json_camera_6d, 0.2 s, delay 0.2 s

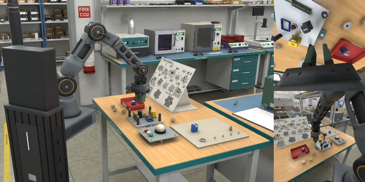R 21 54 1716, 1 95 30, -85 -16 51, 23. Base. Camera 666, 0 -95 -30
{"arm": {"position": [0.021, 0.054, 1.716], "rotation": [-0.529, 0.261, -0.808, -0.849, -0.155, 0.506], "gripper": 0.023}, "base": [0.000, 0.000, 0.000]}

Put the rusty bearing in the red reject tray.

{"arm": {"position": [0.051, 0.089, 1.631], "rotation": [-0.148, 0.299, -0.943, -0.989, -0.041, 0.142], "gripper": 0.023}, "base": [0.000, 0.000, 0.000]}
